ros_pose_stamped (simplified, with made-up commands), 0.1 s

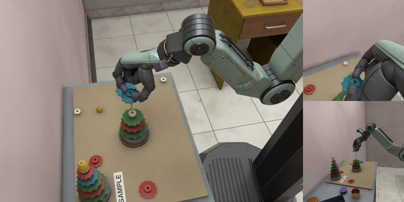R 571 65 219, 25 28 -93, 74 -67 0, 6, tips 22 37 129, 24 71 131, 8 54 76, -14 52 67. Camera 518 529 782, -1 -62 -79, -100 2 0
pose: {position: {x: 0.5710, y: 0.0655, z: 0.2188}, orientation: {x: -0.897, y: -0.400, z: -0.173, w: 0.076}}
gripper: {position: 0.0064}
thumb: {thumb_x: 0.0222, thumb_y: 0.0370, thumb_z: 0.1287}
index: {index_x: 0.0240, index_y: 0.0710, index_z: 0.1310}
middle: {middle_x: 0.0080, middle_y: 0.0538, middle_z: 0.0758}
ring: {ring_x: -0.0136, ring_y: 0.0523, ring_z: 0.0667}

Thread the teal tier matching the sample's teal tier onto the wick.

pose: {position: {x: 0.5709, y: 0.0656, z: 0.2062}, orientation: {x: -0.891, y: -0.412, z: -0.172, w: 0.079}}
gripper: {position: 0.0000}
thumb: {thumb_x: 0.0224, thumb_y: 0.0429, thumb_z: 0.1259}
index: {index_x: 0.0250, index_y: 0.0649, index_z: 0.1279}
middle: {middle_x: 0.0080, middle_y: 0.0535, middle_z: 0.0759}
ring: {ring_x: -0.0136, ring_y: 0.0519, ring_z: 0.0671}
